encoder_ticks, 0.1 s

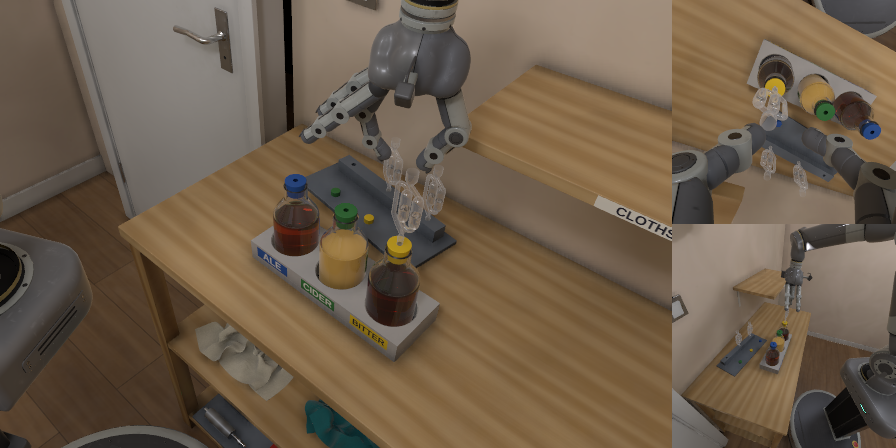R joints 70 19 14 88 -26 86 -167, 359 -465 353, 5 2 -100, 7 100 3, 34, tips 0 -30 176, 30 123 158, 0 27 178, -30 124 158. Torso joints 769. Base. Camera -238 -528 754, 72 18 -67, 27 -96 3
2840,2269,2203,3053,1751,3024,143,34,0,-30,176,30,123,158,0,27,178,-30,124,158,769,0,0,2048

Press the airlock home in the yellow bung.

2811,2255,2202,3075,1717,3023,182,34,0,-29,176,30,125,157,0,27,178,-30,124,157,769,0,0,2048
